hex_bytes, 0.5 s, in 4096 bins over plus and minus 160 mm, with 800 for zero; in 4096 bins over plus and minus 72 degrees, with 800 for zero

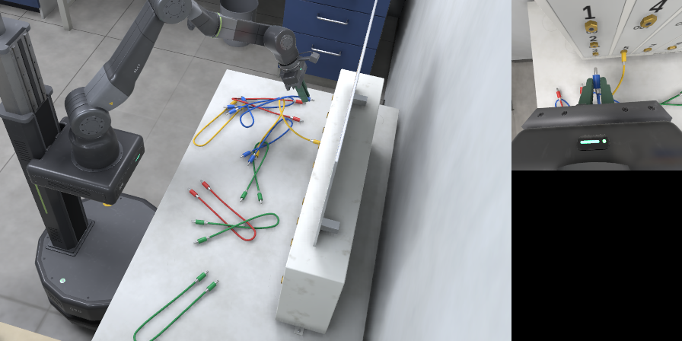R 237 1209 1355, 45 89 -12, -26 0 -97, 13. Base. Camera 2190, 5 76 65, 100 -6 0

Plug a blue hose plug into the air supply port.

6F87F3CB3800800800FF9800800800
